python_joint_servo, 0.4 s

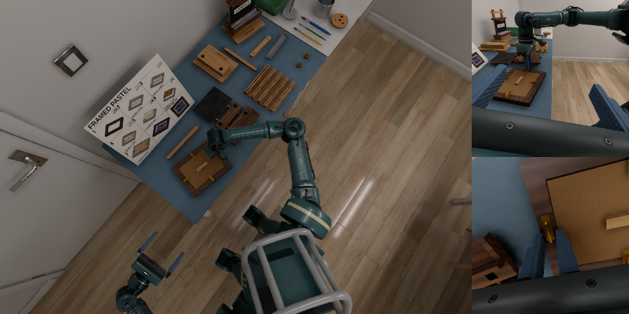R joints 85 55 -86 98 -93 90 -120, 477 -285 45, 0 0 -100, 30 96 0, 16. L joints 31 48 -15 111 -47 70 -67, 399 134 226, -6 -100 -7, -98 8 -20, 110. Torso joints 254. Base. Camera 250 -77 1154, 13 -20 -97, -84 -55 0
right.servo_j([1.482, 0.966, -1.502, 1.707, -1.621, 1.573, -2.103])
right.gripper.move(0.016)
left.servo_j([0.535, 0.843, -0.269, 1.932, -0.813, 1.220, -1.174])
left.gripper.move(0.110)
torso.move(0.254)
base.move(0.000, 0.000, 0.000)

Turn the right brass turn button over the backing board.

right.servo_j([1.469, 0.967, -1.507, 1.710, -1.633, 1.559, -2.100])
left.servo_j([0.533, 0.843, -0.269, 1.932, -0.813, 1.220, -1.175])
